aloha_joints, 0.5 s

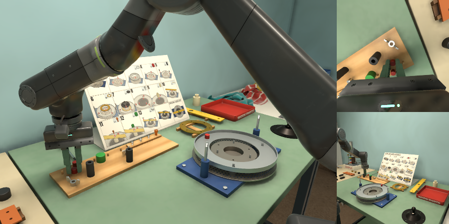R joints 4 59 57 0 64 51, 700 -111 876, 0 0 -100, 82 57 0, 15. Torso joints 464. Base. Camera 320 348 1239, 24 -91 -34, -96 -27 2
[0.072, 1.038, 0.996, 0.004, 1.109, 0.887, 0.13, 0.464, 0.000, 0.000, 0.000]

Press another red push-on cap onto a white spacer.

[0.087, 0.914, 1.063, 0.004, 1.163, 0.908, 0.00, 0.464, 0.000, 0.000, 0.000]
